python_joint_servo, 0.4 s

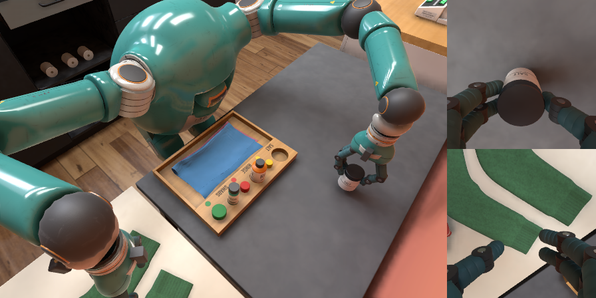R joints 107 117 -64 104 109 -97 -124, 423 -484 141, 0 -1 -100, -78 62 -1, 38, tips 0 -28 145, 12 27 146, -12 27 146. L joints 136 42 -94 71 -71 84 54, 609 48 69, 0 0 -100, 100 -2 0, 38, tips 0 28 145, 12 -27 146, -12 -26 146. Torso joints 295. Base. Camera 613 -461 654, -41 46 -79, 74 68 1
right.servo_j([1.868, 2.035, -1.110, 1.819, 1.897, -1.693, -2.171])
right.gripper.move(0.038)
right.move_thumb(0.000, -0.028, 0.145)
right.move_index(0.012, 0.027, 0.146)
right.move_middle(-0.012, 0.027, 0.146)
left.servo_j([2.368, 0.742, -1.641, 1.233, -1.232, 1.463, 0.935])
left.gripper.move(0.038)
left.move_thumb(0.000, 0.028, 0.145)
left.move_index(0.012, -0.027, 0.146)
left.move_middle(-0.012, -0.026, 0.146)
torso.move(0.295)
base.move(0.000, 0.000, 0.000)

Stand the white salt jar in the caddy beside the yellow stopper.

right.move_thumb(0.000, -0.029, 0.145)
right.move_middle(-0.012, 0.028, 0.146)
left.servo_j([2.436, 0.834, -1.612, 1.594, -1.219, 1.439, 1.209])
left.gripper.move(0.023)
left.move_thumb(0.000, 0.002, 0.135)
left.move_index(0.012, -0.006, 0.139)
left.move_middle(-0.012, -0.005, 0.139)
